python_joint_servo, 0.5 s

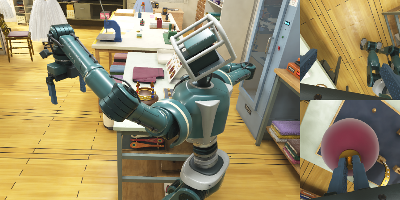R joints 87 105 -84 137 92 -91 -50, 254 -392 152, 0 -1 -100, 99 -13 0, 11. L joints 4 128 21 87 130 -112 11, 328 433 458, 0 0 -100, 0 -100 0, 110. Torso joints 421. Base. Camera -343 890 870, 51 -71 -48, -80 -60 5
right.servo_j([1.514, 1.834, -1.464, 2.394, 1.611, -1.596, -0.878])
right.gripper.move(0.011)
left.servo_j([0.066, 2.230, 0.360, 1.519, 2.264, -1.950, 0.190])
left.gripper.move(0.110)
torso.move(0.421)
base.move(0.000, 0.000, 0.000)

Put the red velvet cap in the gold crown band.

right.servo_j([1.581, 1.544, -1.248, 2.035, 1.718, -1.867, -0.874])
right.gripper.move(0.000)
